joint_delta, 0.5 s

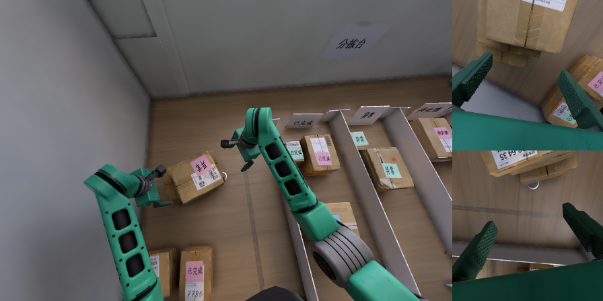R joints -4 -29 70 62 146 129 50, 430 -157 337, 0 21 -98, 100 0 0, 104. L joints -4 -27 66 66 145 131 49, 431 158 338, 0 -21 -98, -100 0 0, 104. Torso joints 527. Base. Camera 251 -23 974, 33 -15 -93, -41 -91 0

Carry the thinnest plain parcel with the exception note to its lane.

R500500499501502499501500 L500502500498498501499500 B513509527
